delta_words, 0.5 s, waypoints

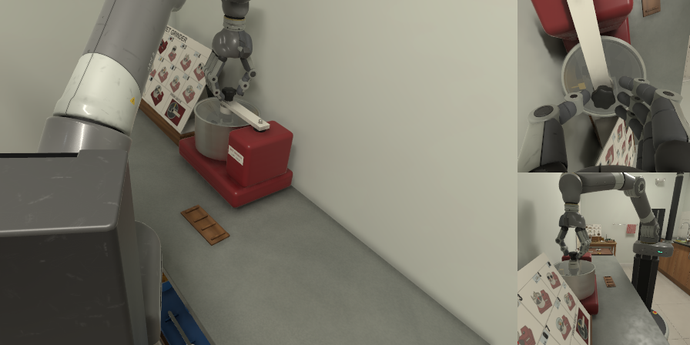R -40 419 1025, 0 100 0, -93 0 -37, 47, tips 0 -36 176, 30 34 178, 0 35 178, -30 34 178. Base. Camera 691, 7 57 82, 99 -12 0

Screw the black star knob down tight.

R left 1 cw 11 close 9t500504500i500497500m500495500r500498500 B500500500
